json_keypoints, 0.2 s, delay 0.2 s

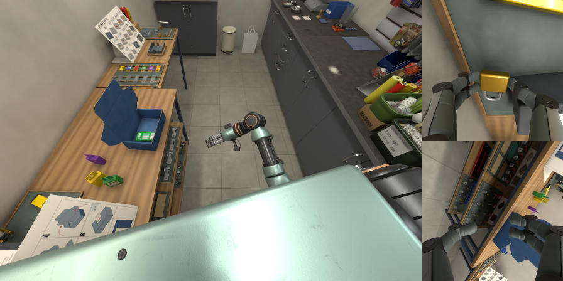R 450 -111 104, 16 70 -70, -35 70 62, 50, tips 0 -34 131, 12 33 132, -12 33 132. L 297 775 56, -18 15 -97, -45 -89 -5, 44, tips 0 33 145, 12 -28 146, -12 -29 146. Base. Camera 118 -15 709, 50 -14 -86, -26 -97 0
{"right": {"points": [431.0, -194.9, 187.6, 461.9, -135.5, 82.1, 437.8, -86.8, 125.4], "thumb": [0.0, -33.7, 131.3], "index": [11.5, 32.8, 132.3], "middle": [-11.5, 33.0, 132.0]}, "left": {"points": [318.5, 757.4, 173.2, 282.8, 746.2, 54.7, 312.1, 803.5, 58.0], "thumb": [0.0, 33.5, 144.6], "index": [11.5, -27.6, 146.4], "middle": [-11.5, -28.6, 145.9]}, "base": [0.0, 0.0, 0.000]}

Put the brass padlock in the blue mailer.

{"right": {"points": [431.2, -195.4, 217.0, 462.2, -135.9, 111.5, 438.1, -87.1, 155.0], "index": [11.5, 33.1, 132.4], "middle": [-11.5, 32.7, 132.5]}, "left": {"points": [318.4, 757.6, 203.6, 286.0, 753.0, 85.5, 308.6, 797.2, 88.1], "thumb": [0.0, 14.4, 139.7], "index": [11.5, -13.1, 141.9], "middle": [-11.5, -14.9, 142.6]}, "base": [-0.1, 0.1, 0.000]}
